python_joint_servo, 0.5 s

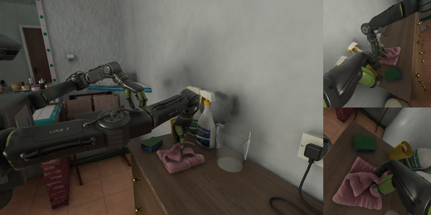R joints 91 8 -70 23 90 -89 -63, 643 -149 56, -6 -27 -96, 22 94 -28, 23, tips 15 28 125, 23 66 126, 6 66 125, -10 40 66, -22 39 59. L joints 105 36 -82 97 93 -58 14, 520 29 200, 12 -14 -98, -61 77 -18, 24, tips 15 -27 124, 24 -66 125, 6 -66 125, -10 -40 66, -22 -39 60. Torso joints 329. Camera 282 -696 427, 43 86 -29, 89 -45 -2
right.servo_j([1.584, 0.146, -1.225, 0.402, 1.576, -1.545, -1.092])
right.gripper.move(0.023)
right.move_thumb(0.015, 0.028, 0.125)
right.move_index(0.023, 0.066, 0.126)
right.move_middle(0.006, 0.066, 0.125)
right.move_ring(-0.010, 0.040, 0.066)
right.move_little(-0.022, 0.039, 0.059)
left.servo_j([1.825, 0.627, -1.435, 1.692, 1.628, -1.016, 0.239])
left.gripper.move(0.024)
left.move_thumb(0.015, -0.027, 0.124)
left.move_index(0.024, -0.066, 0.125)
left.move_middle(0.006, -0.066, 0.125)
left.move_ring(-0.010, -0.040, 0.066)
left.move_little(-0.022, -0.039, 0.060)
torso.move(0.329)

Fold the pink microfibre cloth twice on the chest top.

right.servo_j([1.592, 0.148, -1.221, 0.406, 1.576, -1.552, -1.078])
right.gripper.move(0.031)
right.move_thumb(0.015, 0.023, 0.125)
right.move_index(0.023, 0.070, 0.126)
right.move_middle(0.006, 0.070, 0.125)
right.move_little(-0.021, 0.039, 0.060)
left.move_ring(-0.010, -0.040, 0.065)
left.move_little(-0.021, -0.039, 0.060)
